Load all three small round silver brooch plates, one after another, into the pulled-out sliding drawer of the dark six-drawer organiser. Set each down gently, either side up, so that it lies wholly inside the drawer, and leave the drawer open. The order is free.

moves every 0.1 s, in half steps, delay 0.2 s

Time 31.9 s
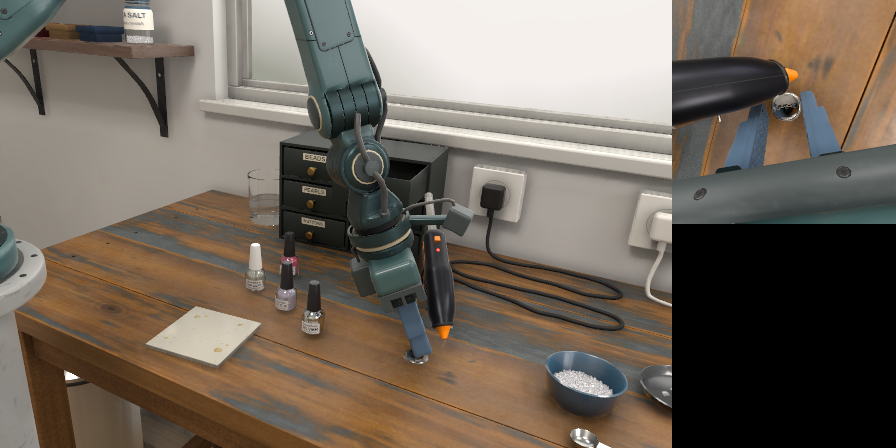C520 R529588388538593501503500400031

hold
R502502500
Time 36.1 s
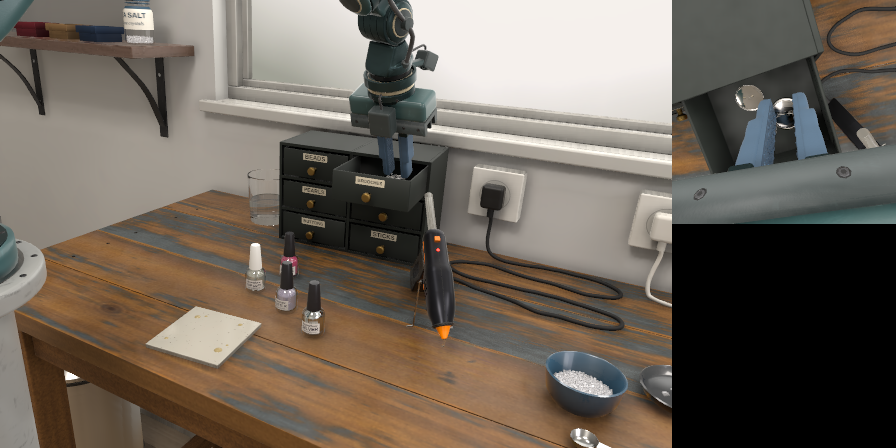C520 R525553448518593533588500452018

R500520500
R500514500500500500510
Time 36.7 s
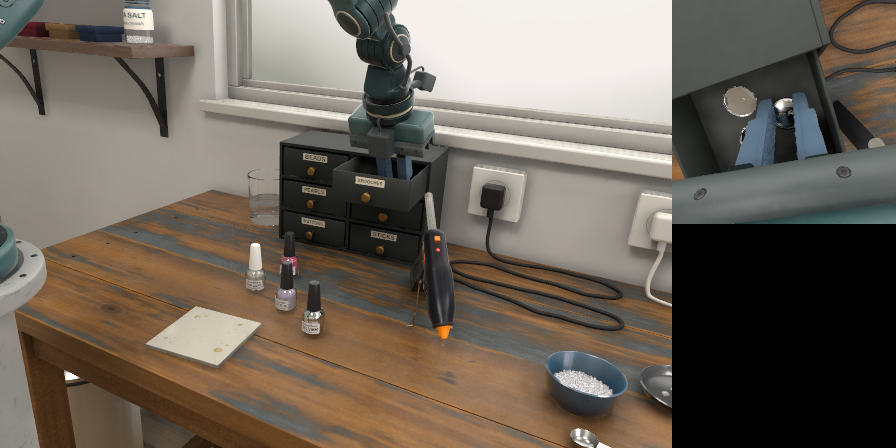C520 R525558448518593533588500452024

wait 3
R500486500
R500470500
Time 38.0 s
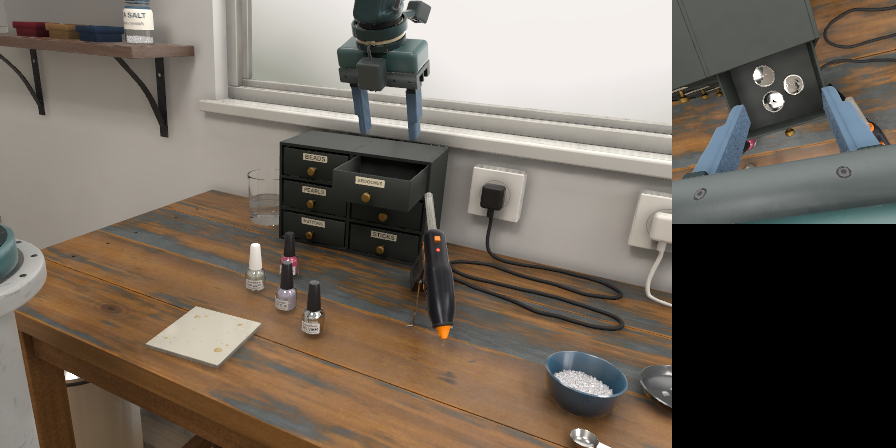C520 R517533441518593533588500452081

R485498488
hold
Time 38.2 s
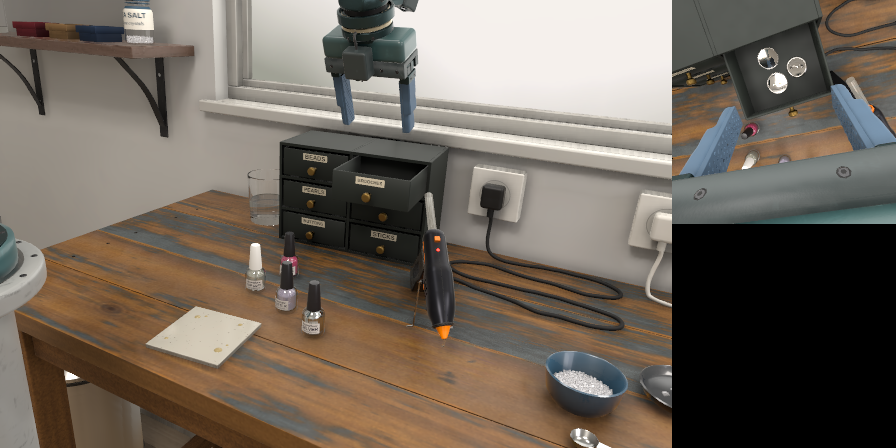C520 R514532438519592533588500452081

hold
hold
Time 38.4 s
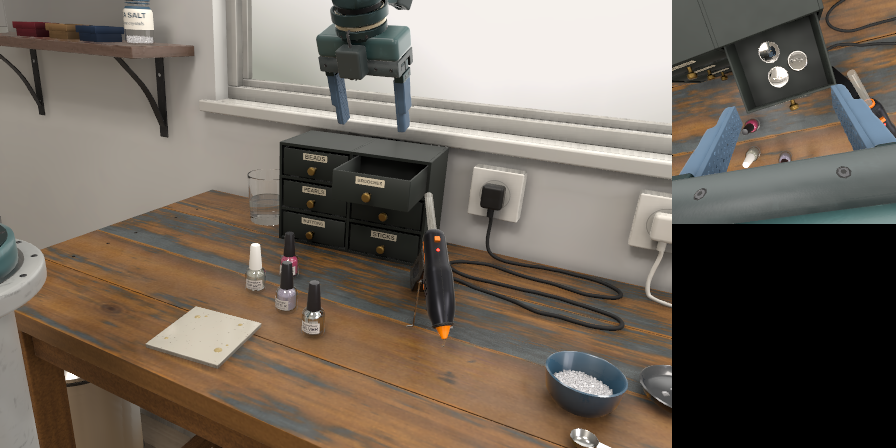C520 R513532438519593533588500452081

hold
hold
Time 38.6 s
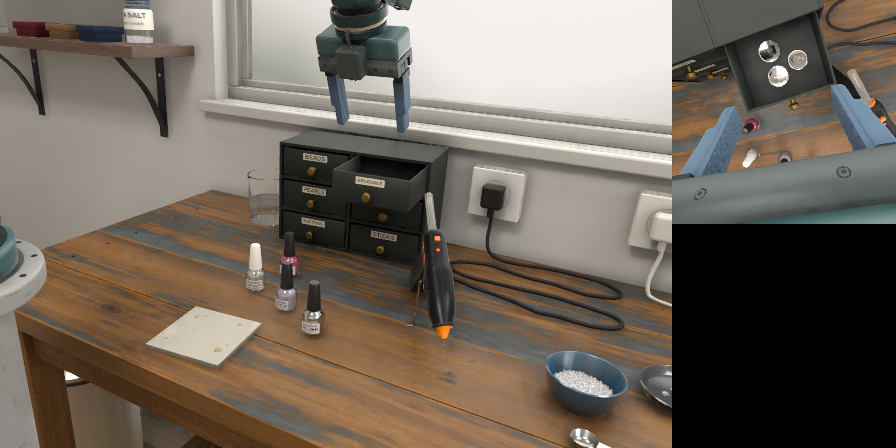C520 R513532438518593533588500452081

hold
hold
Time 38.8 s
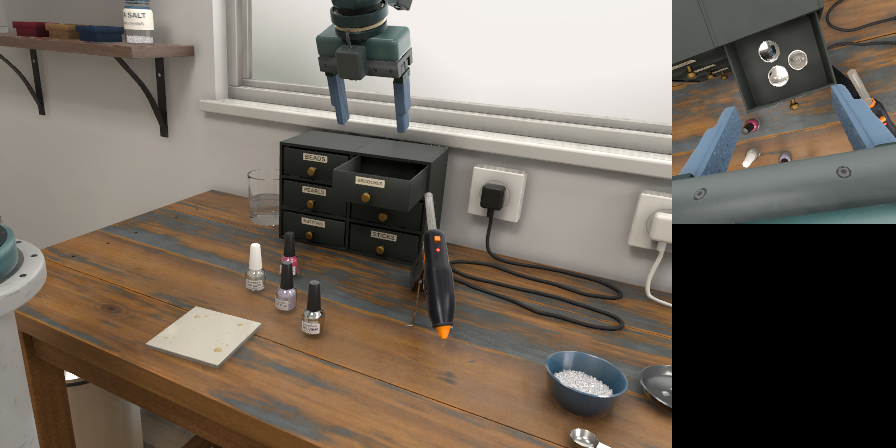C520 R513532438518593533588500452081

hold
hold
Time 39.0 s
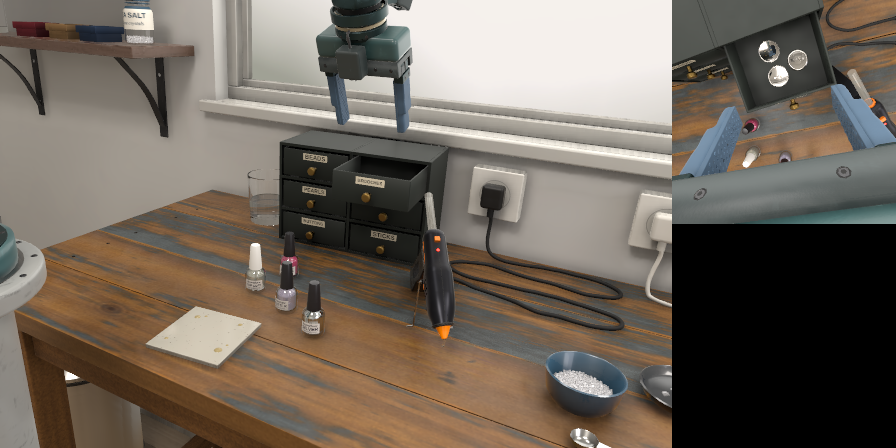C520 R513532438518593533588500452081

hold
hold
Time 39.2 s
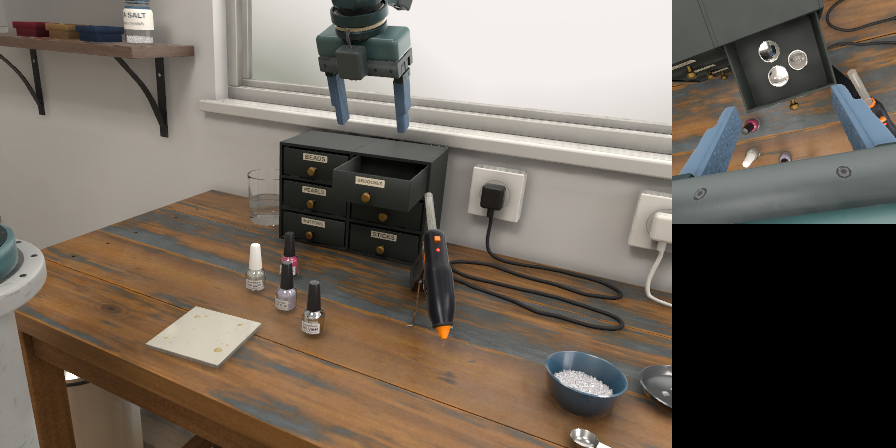C520 R513532438518593533588500452081

done
